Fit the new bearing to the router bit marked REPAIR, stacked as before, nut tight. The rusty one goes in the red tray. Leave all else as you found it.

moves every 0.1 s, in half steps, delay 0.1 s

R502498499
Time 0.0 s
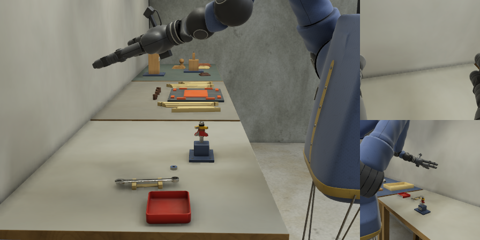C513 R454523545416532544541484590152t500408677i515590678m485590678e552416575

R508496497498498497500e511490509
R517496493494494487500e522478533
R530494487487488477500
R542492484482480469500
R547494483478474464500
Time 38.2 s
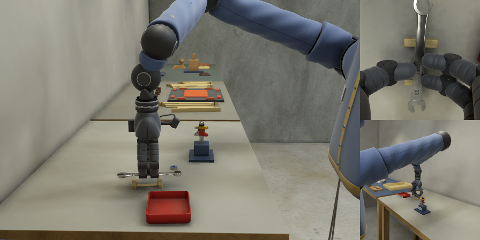C513 R474600520500600500507500400006t500483659i515512660m485512660e516478614

hold
R502496499t500506496i500495497m500495497
hold
R502494499t500507496i500494497m500494497
hold
R502494496
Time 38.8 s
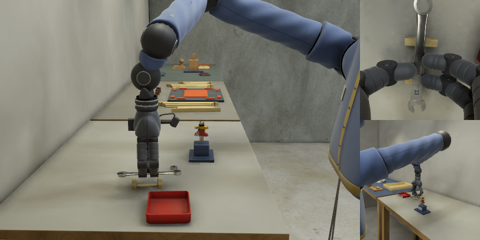C513 R474600520500600500507500400006t500484659i515512660m485512660e516478615

R502496496
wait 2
R502496499t500509495i500492496m500492496
hold
R502494499
R502494499
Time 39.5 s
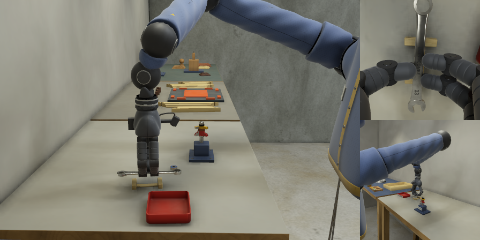C513 R474599520500600500507500400005t500484659i515512661m485512661e516478615

hold
hold
R501496497t500511494i500491495m500491495
R501494497t500512493i500489494m500489494
hold
R503494498
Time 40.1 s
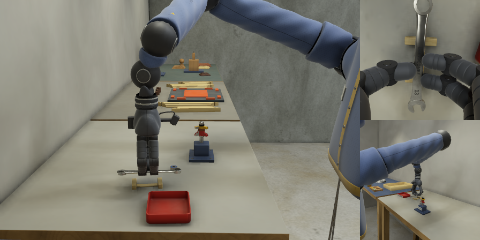C513 R474598520500600500507500400005t500484659i515512661m485512661e516477615

hold
hold
hold
R504484507500496500500
R509470521500488500500
R520458549500474500500e524462547
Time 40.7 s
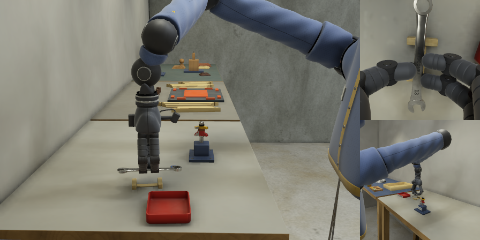C513 R475596521500600500509500400005t500484659i515512661m485512661e517476615

R533456574500460500500e535452571
R538450593500450500500e543448587
R538450597501448497500e547452589
R538450600501446497500e552454590
R539454599502446499500e556460588
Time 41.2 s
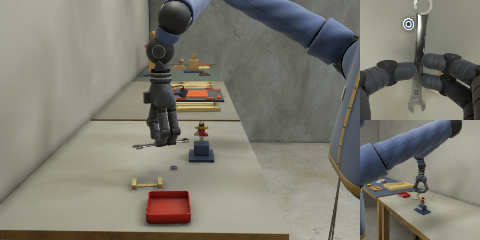C513 R483584544499600500548500413005t500484659i515512661m485512661e527463635

R540460600502446499500e560464590
R541468602501446497500e561470589
R541478605501446497500e563476588
R542486607502446499500e563484588
R543494608502446499500e565492587
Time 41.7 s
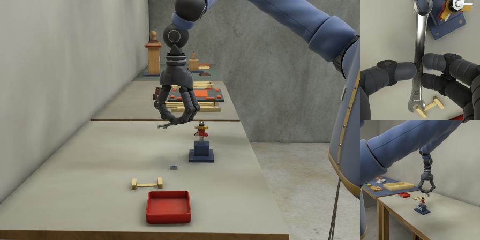C513 R494576572500600499585500448005t500484659i515512661m485512661e544454660

R542500607502446499500e565498587
R541506602502448499500e563504581
R539508599502452499500e563508576
R536508587502456499500e557512568
R533504564502464499500e546510551
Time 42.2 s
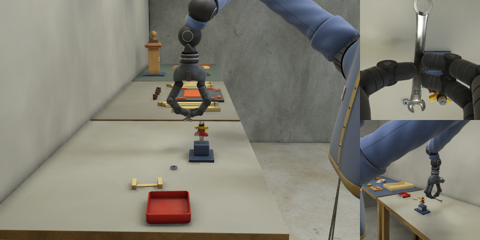C513 R505578601500600499600500493005t500484659i515511661m485512661e563453683

R527504526502478499500e521506524
R517502493503490501500
R509500484
hold
hold
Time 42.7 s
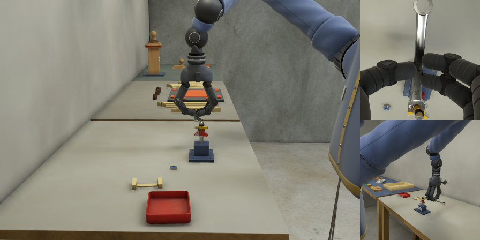C513 R510579605500600500600500508005t500484659i515511661m485512661e569453689

hold
R502500489501500497500
R502502482499498496500
R502500484
hold
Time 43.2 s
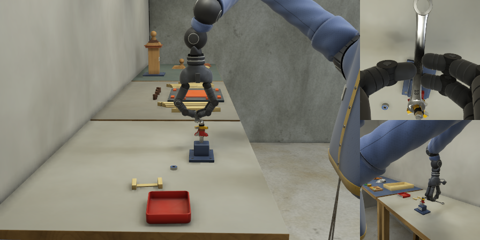C513 R510580604502600500600498509005t500484659i515511661m485512661e567454688

hold
hold
R501498497
R501498494
R503496493502500499500
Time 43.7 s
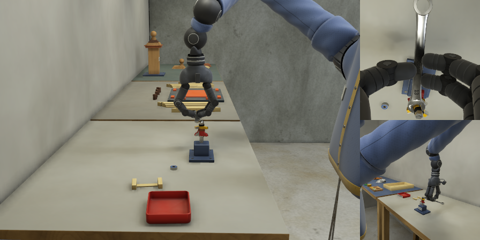C513 R510580603502600500600498509005t500484659i515511661m485512661e567454687

R504496492
R505496489
hold
R500498493
R496498493500492500500
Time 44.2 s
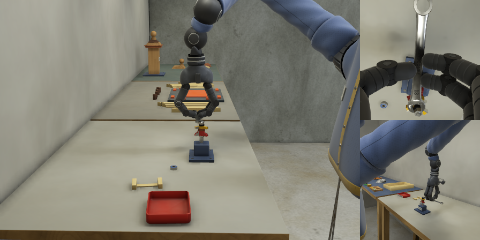C513 R510580602502600500600498509005t500484659i515511661m485511661e566453686

R493496490500486500500
R497496488500486500500
R498496487500488500500
R500496486500490500500
R501498487500492500500
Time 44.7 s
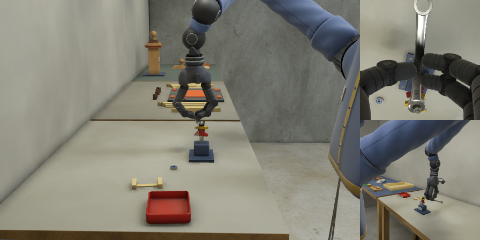C513 R509580599502600501598497521005t500484659i515511661m485511661e563453683

R502498492
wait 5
R502496496
hold
hold
R494496494500492500500e498496494
R484496491500482500500t500514491i500487492m500488493
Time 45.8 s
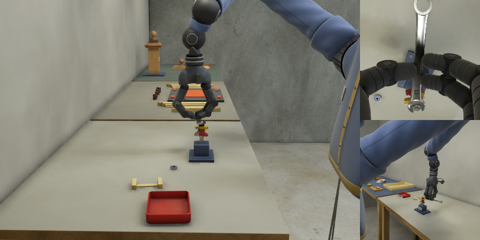C513 R509580598503600501597497523005t500484659i515511661m485511661e563453683

R483496489500478500500t500515491m500487492
R483496489499480503500
R487496492499486503500
hold
hold
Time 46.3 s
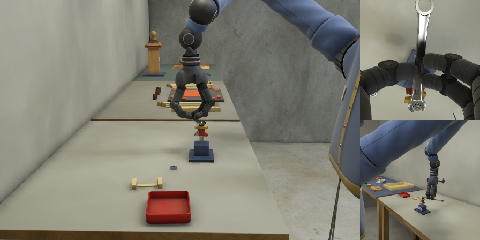C513 R506580598502600501593498537005t500485660i515513661m485513661e562451680

hold
R488496489500482500500
R480496484500464500500
R474496479500448500500e485490474
R472496473498436501500e485486467
R473496467498432501500
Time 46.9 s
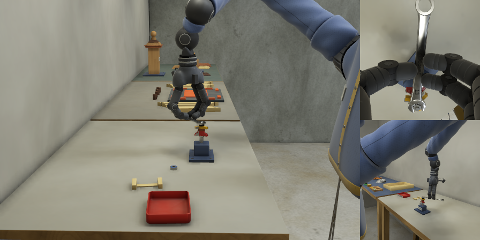C513 R502580596502600501582497557005t500485660i515513661m485512661e559450676

R476496468500436500500
R466496482500456500500
R453496490498486501500
R455498465498532504500e469516475
R466500431498570504500e455522461
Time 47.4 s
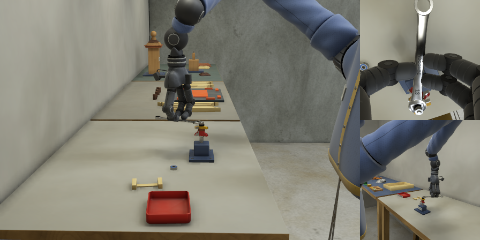C513 R493580590502600502550498587005t500485660i515512661m485512661e554448668

R476506413499586503500e446530454
R480514412499588503500e443536454
R485520412499588503500e442540449
R484520415501586502500e444542448
R484522415500586500500e446544447
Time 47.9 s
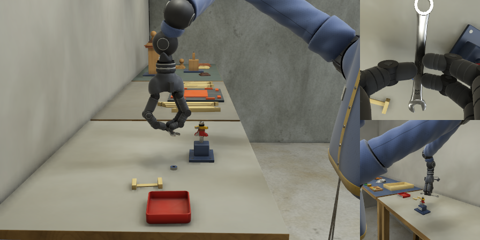C513 R485583569500600500596500530005t500485660i515512661m485512661e540455655

R484522415498588501500e447546446
R484522410499590503500e447550442
R484522410501590502500e449550438
R482524408501592502500e452552431
R482524408501592502500e455554432
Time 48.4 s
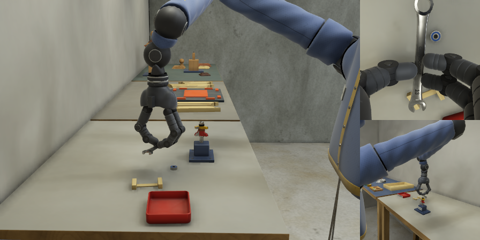C513 R480589546501600500586500449005t500485660i515512661m485512661e526467638

R484524407499594503500e458556429
R482524408499596503500e461558430
R486530425498578501500e471544435
R493540450498552501500e485520448
R498538475499526503500e492510467
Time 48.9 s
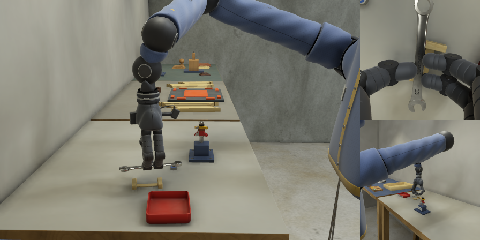C513 R475597522501600500520500402005t500485660i515512661m485512661e516480618

R499530491e493514486
R502518499498502501500
R503506501
hold
R502498499
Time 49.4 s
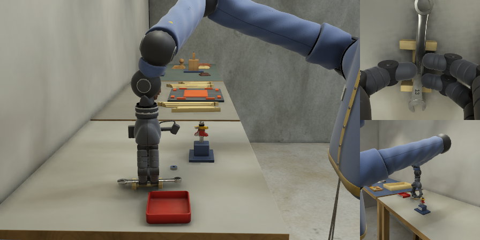C513 R474605519500600500507500400005t500485660i515512661m485512661e514482614

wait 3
R500500500
hold
hold
Rt500513492
R502498499t500506496i500493496m500493496
Rt500499500i500500501m500500501
Rt500498500i500502500m500502500
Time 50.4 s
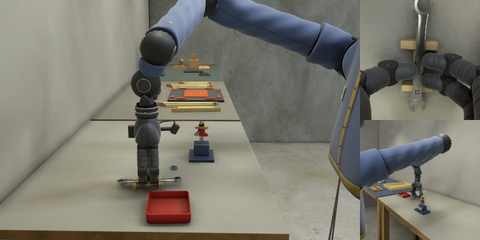C513 R474605520500600500508500400005t500484660i515512661m485512661e514482615

Rt500497500i500504500m500504500
R502496496t500496500i500505500m500505500
R502494496t500493499i500508499m500509499
R502478499t500495499m500506499
R505460504499500503500
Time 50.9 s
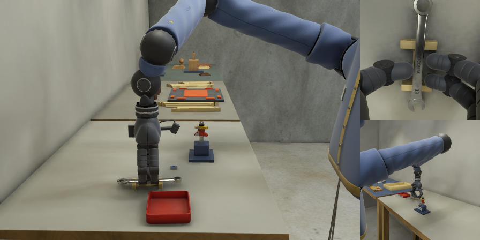C513 R474604519500600500508500400018t500478659i515519661m485519661e514482615

R519436526495504518500
R535422549489508531500e541448605
R546414566483512540500e555444634
R549416571481512544500e562454637
R550424575480512542500e567464631
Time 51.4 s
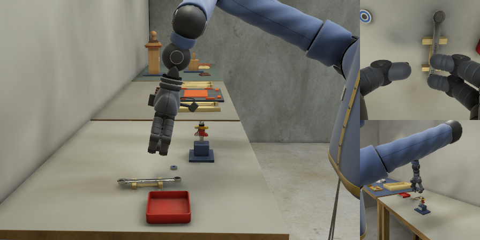C513 R481585531475596491502491400022t500477659i515522660m485521660e524470635

R553430580480514539500e573468624
R557442587484516530500
R562458593490518521500
R561478596494520509500e563490588
R560492597496522498500e564492582
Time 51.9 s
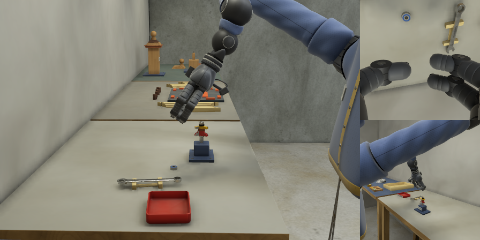C513 R496570555446583484492476403022t500477659i515522660m485521660e543461666

R556502595500522478500e560498576
R551508588504524459500
R535512568508522444500
R520514544510518438500
R512514526510514443500e485498481
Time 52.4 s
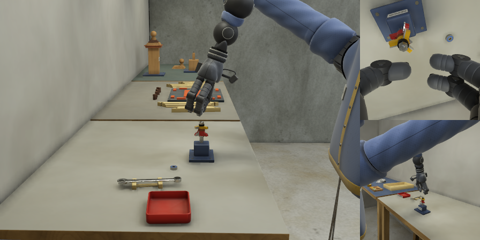C513 R509571578470595494467484407022t500477659i515522660m485521660e556461684

R511514517508512451500e488474464
R509518511507508467500e489480469
R505522504504504485500e485502484
R501518502e488512496
hold
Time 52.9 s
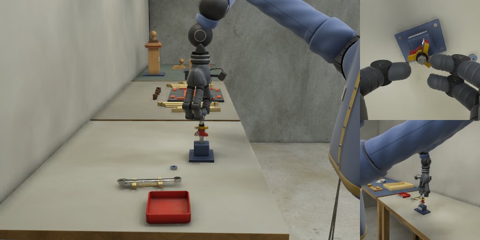C513 R512577582500600500457500410022t500477659i515522660m485521660e553458678

hold
hold
hold
hold
R502496496
hold
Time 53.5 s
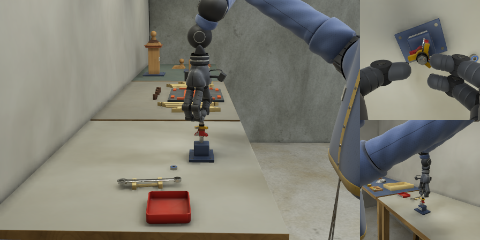C513 R511578582500600500457500410022t500477659i515522660m485521660e553459677

hold
hold
R502504496500498500500t500507500i500495500m500495500
R501508494500494500500
R501510494500492500500i500495500m500495500
R501508494500490500500t500504500i500495500m500495500
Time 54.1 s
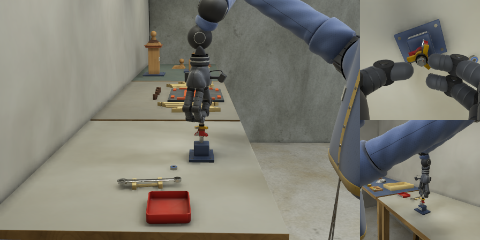C513 R511579582500600500459500409014t500481659i515518660m485518660e552459677

R502504496500490500500i500495500m500495500
R503500498500492500500t500503500i500495500m500495500
Rt500503500i500495500m500495500
Rt500501500i500499500m500495500
R501498497500498500500t500500499i500498499m500500499
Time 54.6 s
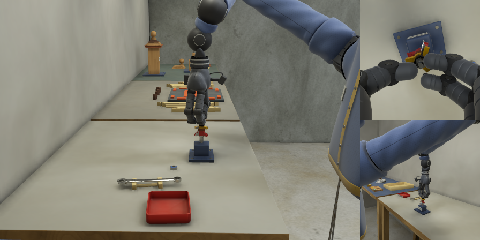C513 R511580581500600500466500406004t500486659i515514661m485511660e551460677

R501498497500492500500t500502498i500497498m500500499
R502498496500472500500t500504497i500495497m500499498
R501498494500446500500e501492494
R500498493500424500500t500505498i500494497m500497499
R502496492500410500500e502488492
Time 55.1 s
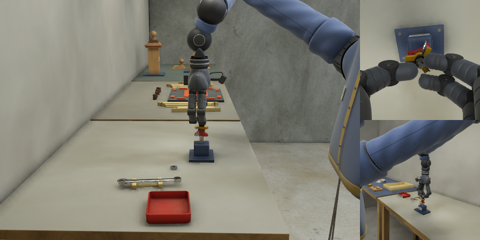C513 R511580581500600500487500401003t500486658i515514661m485509659e551459676

R502498492500404500500
R504498492500404500500t500505497i500493497e504488492
R504498492500404500500e506488494
R506498494500404500500e506490494
R506498494500404500500e505490497
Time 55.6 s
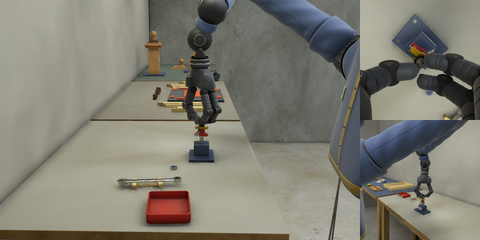C513 R512580579500600500568500426002t500486659i515514661m485507658e552455673

R507498496500404500500e505490497
R507498496499404498500e506490498
R508498497499404498500e508490497
R506498498500404500500e509490499
R506498498500404500500
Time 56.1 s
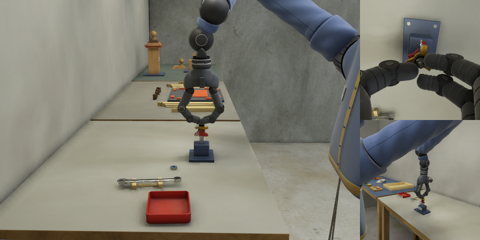C513 R513580579501600500600499508001t500486659i515514661m485507658e554451671

R507498500500404500500e507490500
R506498501500404500500
R506498501500404500500e510488501
R504498502499404498500
R502498503499404498500e511490502
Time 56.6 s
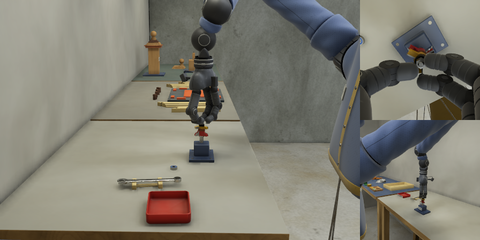C513 R514580579500600501555499584001t500486659i515514661m485507658e556447669

R502498503500402500500
R502498503500402500500e510488501
R501498504499404498500
R499498503499408498500e509490499
R499498503500408500500
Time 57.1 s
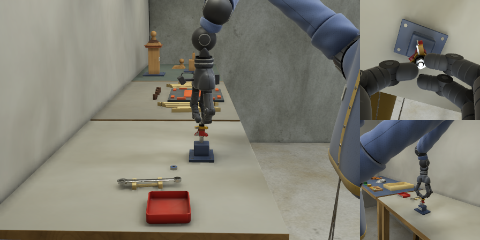C513 R515580581501600500468500595001t500486659i515514661m485507658e559444668

R497498502500408500500
R497498502500408500500e508490497
R498498501500438500500
R499498498500476500500
R501498497
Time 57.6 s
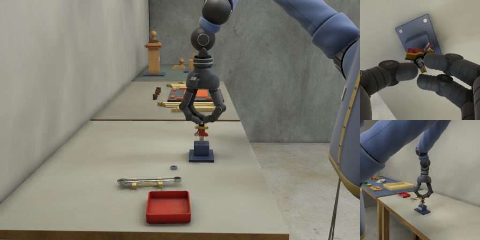C513 R514580582500600500411500545002t500486659i515514661m485507658e561440666

hold
Rt500504498
R502498499500504500500t500502499i500497499
R502498499500512500500t500499500i500501500
R502498496500528500500t500498500i500502500m500502500
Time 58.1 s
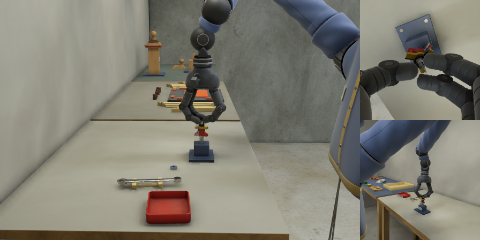C513 R514580582500600500412500547002t500486659i515514661m485507658e561441667

R504498495501546502500t500496500i500504500m500504500
R504498495501566502500t500495500i500506500m500509501e494508506
R506498494500584500500i500503499m500508501
R504498492500592500500m500507501e491514508
R504498492500594500500e492514506
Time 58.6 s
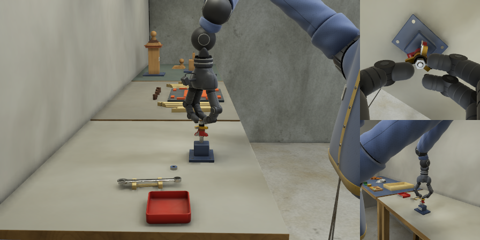C513 R514580581500600500451500587013t500481659i515518661m485515659e560443668

R504498492501594502500m500502501e490516507
R503498493501594502500e490518507
R500498493500592500500t500501500
R500498493500592500500t500501500e490516507
R500498493500594500500
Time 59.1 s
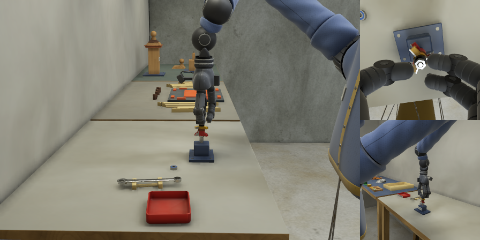C513 R514580580500600500535500594015t500480659i515518660m485518660e558446670

R497498492500596500500
R497498495502596499500e489516505
R497498495503596501500
R497498495501598502500e492514506
R495498496501598502500
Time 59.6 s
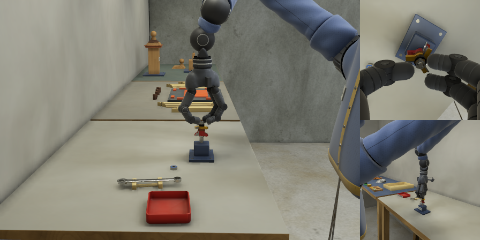C513 R513580579500600500595500530014t500481659i515518660m485518660e555450670

R494498499500598500500
R496498498500598500500e492518510
R497498499501598502500
R498498501501598502500e494518509
R498498501500598500500
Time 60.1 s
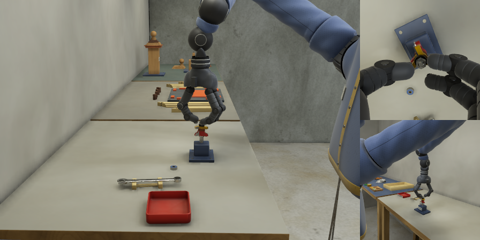C513 R512580579500600500582500442014t500481659i515518660m485518660e553454672

R498498504500598500500e498516511
R498498504502598499500
R502498503503598501500
R502498503501598502500e497518514
R502498503501596502500
